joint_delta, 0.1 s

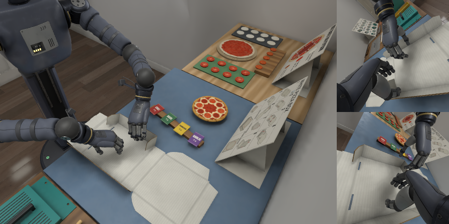R joints 63 30 -65 78 81 -61 -28, 609 -78 54, 0 0 -100, 40 92 0, 46, tips 14 17 124, 21 78 126, 4 78 125, -12 78 122, -28 80 109. L joints 58 16 -45 70 63 -72 -37, 655 48 90, 12 3 -99, -36 93 -1, 47, tips 15 -16 124, 21 -78 125, 4 -78 125, -12 -78 122, -28 -80 109. Torso joints 720. Base. Camera 1118 -333 821, -44 54 -72, 75 66 3

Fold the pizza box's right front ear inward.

R485572525601496512551501t501499500i500500500m500501500r500500500l500500500 L485487498529458492641500t500500500i500500501m500500500r500500500l500501500 B500500500
